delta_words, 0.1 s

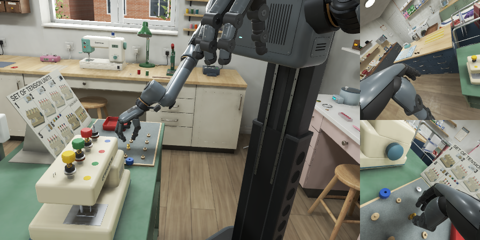R -181 529 1012, -1 100 0, -96 -1 -29, 22, tips 17 28 124, 25 66 124, 6 66 125, -13 40 66. L 83 56 393, 0 100 0, 78 0 62, 96, tips 17 13 122, 29 -106 123, 6 -107 125, -18 -107 121. Camera 597, 2 40 92, 100 -6 0

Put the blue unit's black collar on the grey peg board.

R left 4 up 47 near 8 tipaway 0 open 1t500498500i500502500m500501500r500500500 L right 0 tipaway 0
